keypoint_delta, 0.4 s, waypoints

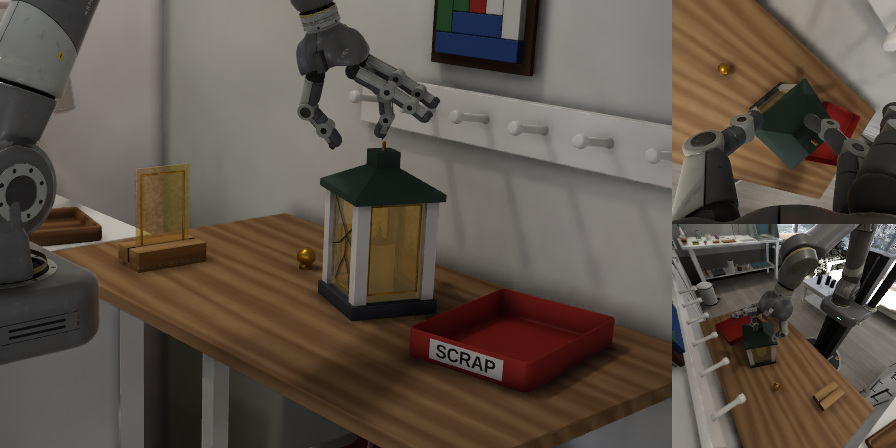R 45 291 1725, 34 93 13, 90 -28 -32, 56, tips 0 -41 176, 30 124 157, 0 38 177, -30 124 157. Camera 561, 1 25 97, 100 -4 0

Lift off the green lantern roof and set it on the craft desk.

R508470472527486537502499475t500500500i500500500m500500500r500500500
